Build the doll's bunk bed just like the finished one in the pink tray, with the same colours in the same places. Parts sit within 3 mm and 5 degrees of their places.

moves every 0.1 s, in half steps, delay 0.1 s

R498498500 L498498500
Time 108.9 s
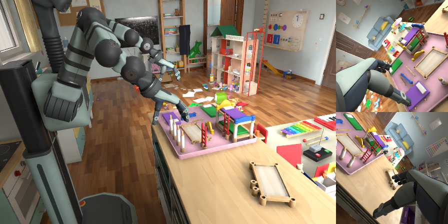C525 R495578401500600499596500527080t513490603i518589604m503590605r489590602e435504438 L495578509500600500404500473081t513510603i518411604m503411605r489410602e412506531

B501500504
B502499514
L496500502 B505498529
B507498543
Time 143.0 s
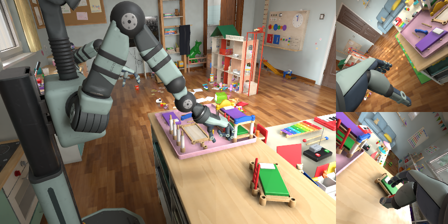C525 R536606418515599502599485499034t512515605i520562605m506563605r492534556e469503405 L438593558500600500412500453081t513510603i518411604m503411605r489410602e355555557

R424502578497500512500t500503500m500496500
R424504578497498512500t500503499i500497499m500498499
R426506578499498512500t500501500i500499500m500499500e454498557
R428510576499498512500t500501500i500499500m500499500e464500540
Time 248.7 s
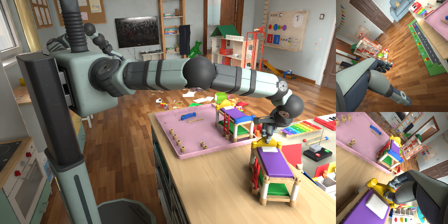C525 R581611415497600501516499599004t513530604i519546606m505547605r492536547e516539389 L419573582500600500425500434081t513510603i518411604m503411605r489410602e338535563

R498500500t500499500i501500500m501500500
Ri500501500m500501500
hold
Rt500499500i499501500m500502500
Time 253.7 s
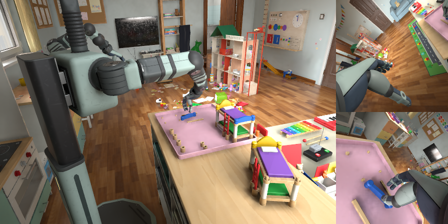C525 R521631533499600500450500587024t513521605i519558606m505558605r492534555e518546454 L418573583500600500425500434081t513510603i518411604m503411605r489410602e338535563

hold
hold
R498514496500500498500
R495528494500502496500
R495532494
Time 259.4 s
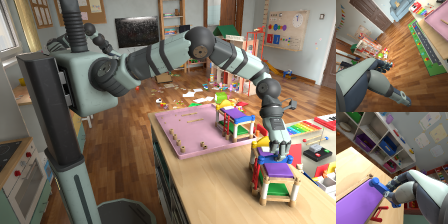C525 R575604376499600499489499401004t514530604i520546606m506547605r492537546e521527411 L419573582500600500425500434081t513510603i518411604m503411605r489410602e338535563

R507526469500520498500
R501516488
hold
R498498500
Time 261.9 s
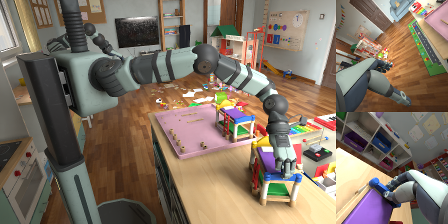C525 R577612372504600494483495402004t513530605i520546606m506547605r492537546e523535411 L419573582500600500425500434081t513510603i518411604m503411605r489410602e338535563

R498500500t500504499i500497499m500499500
Rt500499500i499500500m501500500
R498500500i500501500m500501500
Rt500499500
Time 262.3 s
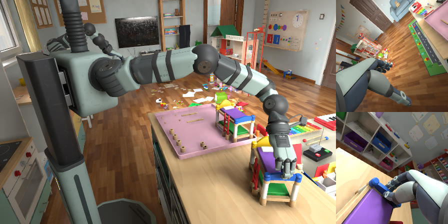C525 R577613372504600494483495402006t513529605i520547606m506547605r492537546e523535411 L419573582500600500425500434081t513510603i518411604m503411605r489410602e338535563

Ri500501500m500501500
Rt500498500i500502500m500502500
Rt500495500i499506500m500506500r500499501
Rt500492500i500510500m500509500r500499504
Rt500495500r500499504
Ri500505499r500499504
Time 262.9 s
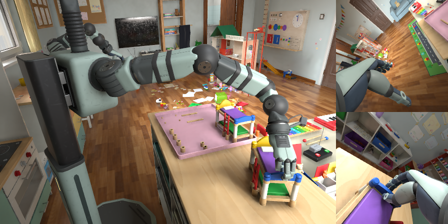C525 R577613372504600494483495402017t513523605i520553606m506554605r492536548e523535411 L419573582500600500425500434081t513510603i518411604m503411605r489410602e338535563

Rr500499504
Rr500499504
Rr500499503
hold
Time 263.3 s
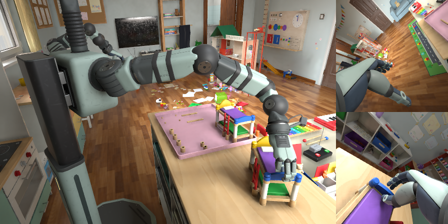C525 R577613372504600494483495402024t513521605i520558605m506558605r492534554e523535411 L419573582500600500425500434081t513510603i518411604m503411605r489410602e338535563

R498492500r500500501
R498484500
R496476500
R496468500
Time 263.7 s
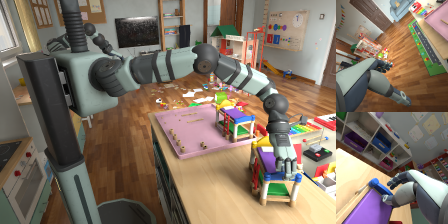C525 R577611372504600494483495402024t513521605i520558605m506558605r492534555e522533411 L419573582500600500425500434081t513510603i518411604m503411605r489410602e338535563

R483460508500490500500
R462456520500478500500e466418463
R439454533500466500500e448402447
R424454542500458500500e436404444
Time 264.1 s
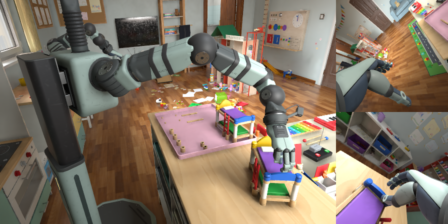C525 R574604374504600494490495401024t513521605i520558605m506558605r492534555e519524407 L419573582500600500425500434081t513510603i518411604m503411605r489410602e338535563

R417456549500452500500e430404461
R411460552500450500500e425400492
R407462552500448500500e419400516
R405466552500448502500e415406535
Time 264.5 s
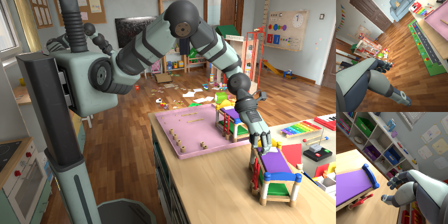C525 R555595384507600496528494404024t513521605i520558605m506558605r492534555e500498400 L419573582500600500425500434081t513510603i518411604m503411605r489410602e338535563

R408470548500450502500e416414559
R414476543500454502500e420426579
R431486535502462502500e437448573
R451498527502472502500e461472548
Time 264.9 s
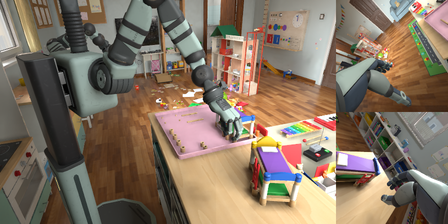C525 R537589394508600498559494419024t513521605i520558605m506558605r492534555e484483414 L418573582500600500425500434081t513510603i518411604m503411605r489410602e338535563

R471504515500484502500e480488524
R488504503e493496509
Re500498502
R500500498502500500500
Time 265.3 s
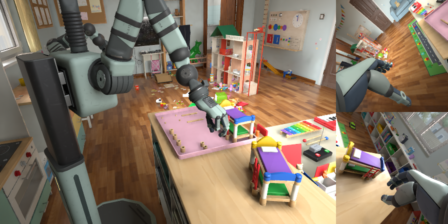C525 R532589397507600499567494426024t513521605i520558605m506558605r492534555e481481417 L418573582500600500425500434081t513510603i518411604m503411605r489410602e338535563

hold
hold
hold
hold
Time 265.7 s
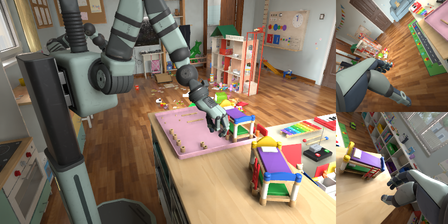C525 R532589397507600499567495426024t513521605i520558605m506558605r492534555e481481416 L418573582500600500425500434081t513510603i518411604m503411605r489410602e338535563

R502500496
hold
hold
hold
hold
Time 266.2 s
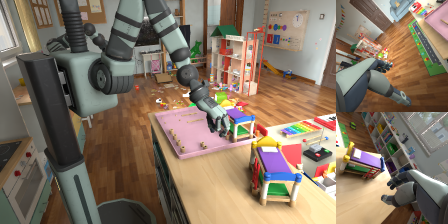C525 R532589397507600499567495426024t513521605i520558605m506558605r492534555e481481416 L418573582500600500425500434081t513510603i518411604m503411605r489410602e338535563

hold
hold
hold
hold
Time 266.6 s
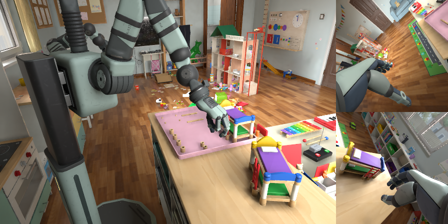C525 R532589397507600499567495426024t513521605i520558605m506558605r492534555e481481416 L418573582500600500425500434081t513510603i518411604m503411605r489410602e338535563

hold
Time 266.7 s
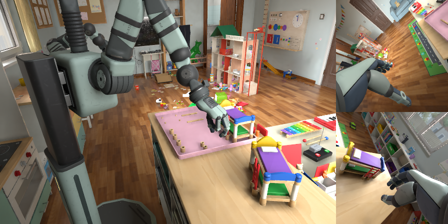C525 R532589397507600499567495426024t513521605i520558605m506558605r492534555e481481416 L418573582500600500425500434081t513510603i518411604m503411605r489410602e338535563

R500500498
done
